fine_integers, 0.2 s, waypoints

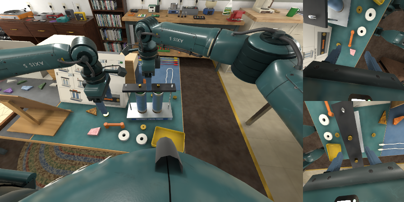R 514 61 1036, 0 -1 -100, 99 11 0, 68. L 393 215 1017, 0 1 -100, -99 -11 0, 72. Base. Head 6 49. Camera 107 8 1376, 66 7 -75, 10 -99 0
51450,6060,103557,20905,23390,-59,6760,39312,21545,101663,-23366,20897,9,7197,0,0,0,1010,8516

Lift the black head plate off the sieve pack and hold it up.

51449,6059,100857,20904,23390,-48,6760,39325,21551,101642,-23333,20932,8,7197,-3,-11,1,1006,8514
